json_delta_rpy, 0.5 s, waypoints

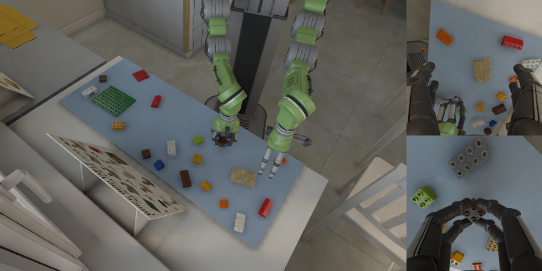R 574 -23 59, 0 0 -100, -20 98 0, 6, tips 20 -11 146, 18 11 147, -18 8 146, -18 -11 146. L 666 151 167, 0 0 -100, 99 -13 0, 126, tips 18 74 147, 18 -74 147, -18 -74 147, -18 74 147. Base. Camera 1185 -6 919, -58 -9 -81, -24 97 6

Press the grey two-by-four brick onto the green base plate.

{"right": {"position": {"x": -20.1, "y": -134.1, "z": 33.5}, "rotation": {"roll": -0.3, "pitch": 0.0, "yaw": 2.6}, "grip": 0.00, "thumb": {"thumb_x": -2.0, "thumb_y": 29.1, "thumb_z": -18.1}, "index": {"index_x": 0.0, "index_y": -43.1, "index_z": -31.6}, "middle": {"middle_x": 0.0, "middle_y": -38.0, "middle_z": -27.0}, "ring": {"ring_x": 0.0, "ring_y": 42.0, "ring_z": -30.0}}, "left": {"position": {"x": -25.7, "y": -29.1, "z": 4.3}, "rotation": {"roll": -0.1, "pitch": 0.1, "yaw": 5.0}, "grip": 0.81, "thumb": {"thumb_x": 0.0, "thumb_y": -15.2, "thumb_z": 0.3}, "index": {"index_x": 0.0, "index_y": 17.2, "index_z": 0.4}, "middle": {"middle_x": 0.0, "middle_y": 17.2, "middle_z": 0.4}, "ring": {"ring_x": 0.0, "ring_y": -17.2, "ring_z": 0.4}}}
